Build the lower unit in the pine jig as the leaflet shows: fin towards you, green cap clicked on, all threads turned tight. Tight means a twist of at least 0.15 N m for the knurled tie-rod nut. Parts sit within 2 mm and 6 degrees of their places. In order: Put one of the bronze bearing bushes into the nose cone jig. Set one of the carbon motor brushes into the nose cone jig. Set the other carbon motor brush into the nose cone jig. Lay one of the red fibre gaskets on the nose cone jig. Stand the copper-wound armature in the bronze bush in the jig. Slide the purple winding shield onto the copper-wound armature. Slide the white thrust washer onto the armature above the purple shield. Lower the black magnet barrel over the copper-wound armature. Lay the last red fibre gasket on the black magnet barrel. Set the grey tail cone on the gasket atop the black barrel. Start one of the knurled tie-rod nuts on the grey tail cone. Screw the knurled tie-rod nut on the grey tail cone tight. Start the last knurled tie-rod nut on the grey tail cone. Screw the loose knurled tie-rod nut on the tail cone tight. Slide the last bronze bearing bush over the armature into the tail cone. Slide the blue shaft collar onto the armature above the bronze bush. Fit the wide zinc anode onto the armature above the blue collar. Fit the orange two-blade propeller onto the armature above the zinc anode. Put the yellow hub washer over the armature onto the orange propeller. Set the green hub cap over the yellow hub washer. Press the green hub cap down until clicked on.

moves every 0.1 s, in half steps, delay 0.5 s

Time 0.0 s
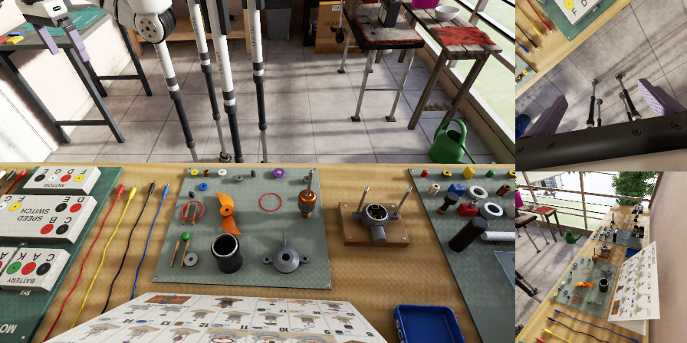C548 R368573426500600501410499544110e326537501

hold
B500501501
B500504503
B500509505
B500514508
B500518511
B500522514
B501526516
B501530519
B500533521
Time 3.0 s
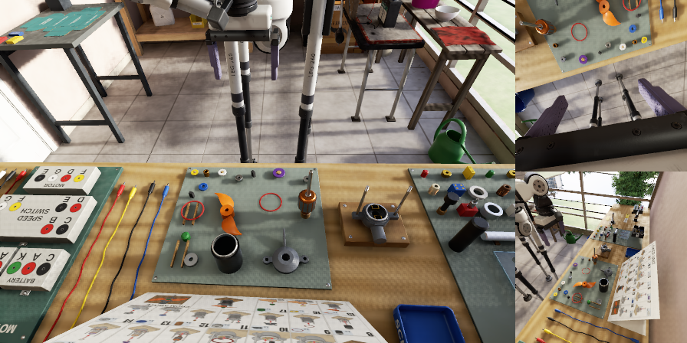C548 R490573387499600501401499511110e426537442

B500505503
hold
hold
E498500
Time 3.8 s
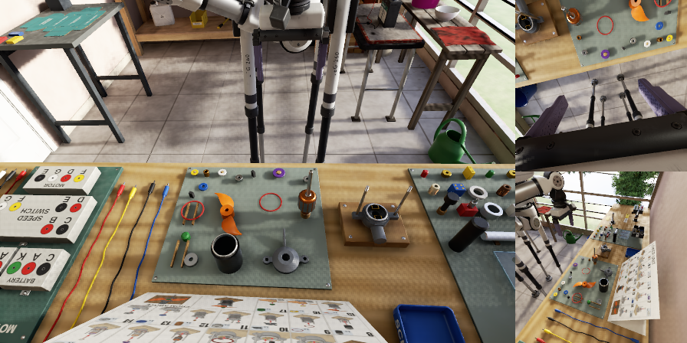C548 R507573385499600501400499506110e439537438

E368510
E354511
E354511
E366510
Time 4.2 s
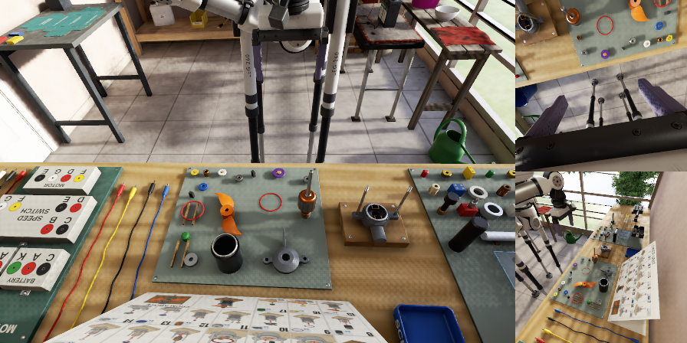C548 R507573385499600501400499506110e439537438

E390508
E424505
hold
hold
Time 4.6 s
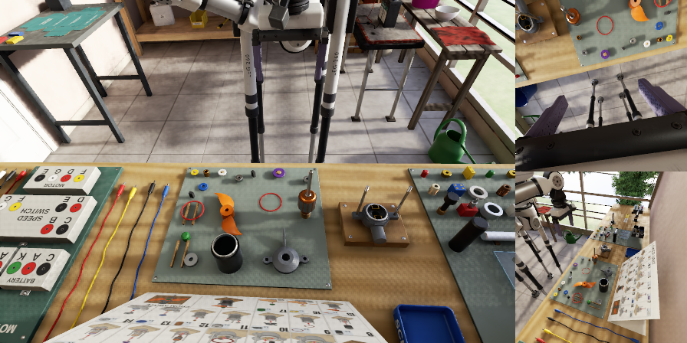C548 R507573385499600501400499506110e439537438

hold
hold
hold
hold
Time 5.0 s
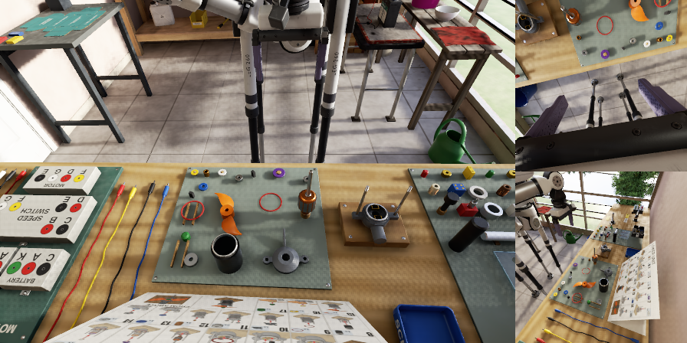C548 R507573385499600501400499506110e439537438

hold
R505476495
R509458487500502500500
R513468480500514500500
R516492475500526500460e517484479
R515506473500534500460e511496474
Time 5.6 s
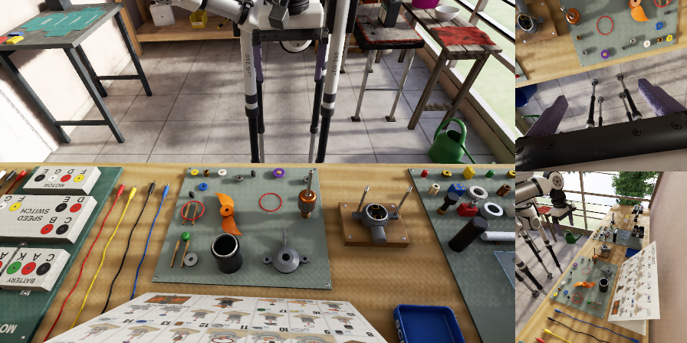C548 R507573385499600501400499506110e439537438

R514514475500538500460e506510469
R514518475500538500500e507506473
R516524475499538498460e506510471
R517528472499538498460e505516467
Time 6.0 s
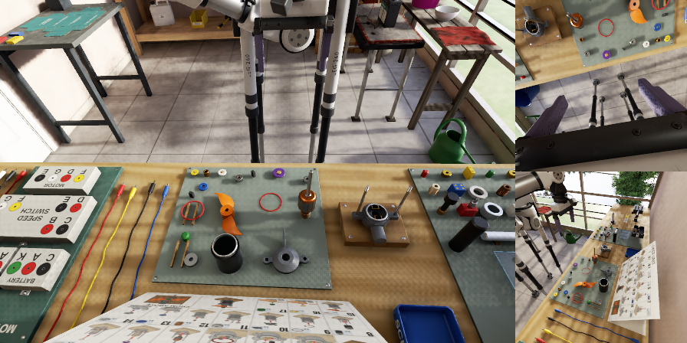C548 R509567382499600501401499513110e442532434

R516532470500538500461e508514469
R516534470500538500500e509520464
R518536470498538501500e507520465
R517538472498538501500e507510475
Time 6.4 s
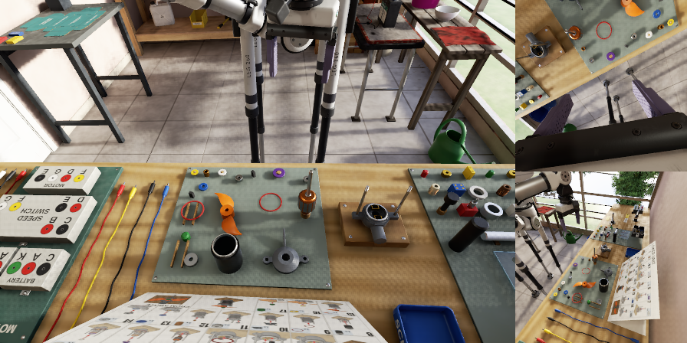C548 R513570376499600501408499539079e444534428

R514540475500540500500e505516476
R512542478499540498500e502530472
R513546480499536498500e503526474
R512562478500528500500
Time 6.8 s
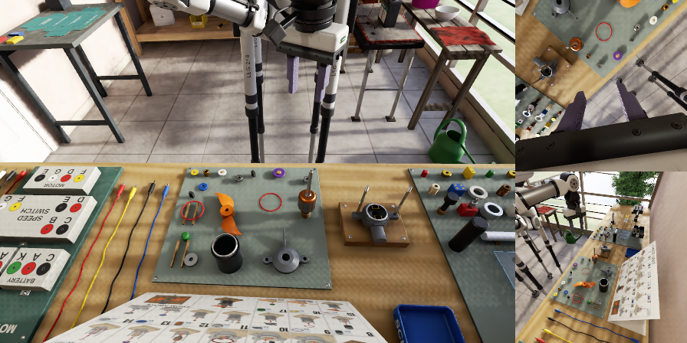C548 R516577370500600501423499564035e446538420

R514578477498518501500
R512596482
R507606488500502500500
R502608493
